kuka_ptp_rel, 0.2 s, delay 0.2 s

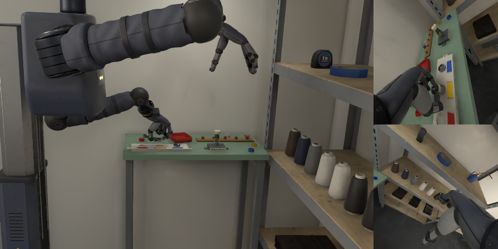R joints 105 17 -80 103 -110 97 -97, 509 14 379, 0 0 -100, 100 0 0, 96, tips 15 -12 123, 21 106 124, 4 106 125, -13 107 122, -28 104 102. L joints -31 12 21 137 -2 -79 23, 296 406 30, -9 14 -99, -84 -54 0, 13, tips 17 -26 107, 18 -66 108, 6 -44 68, -10 -41 61, -21 -40 55. Torso joints 787. Base. Camera 300 -1188 511, 6 97 -25, 100 -6 4

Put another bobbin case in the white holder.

R: PTP_REL {A1 0.14, A2 -0.03, A3 0.10, A4 -0.12, A5 0.14, A6 0.08, A7 -0.10}
L: PTP_REL {A1 -0.58, A2 0.64, A3 -0.79, A4 -0.69, A5 -0.40, A6 0.95, A7 1.30}
L: GRIP(11.5)
SET_torso({t1 -1.5})
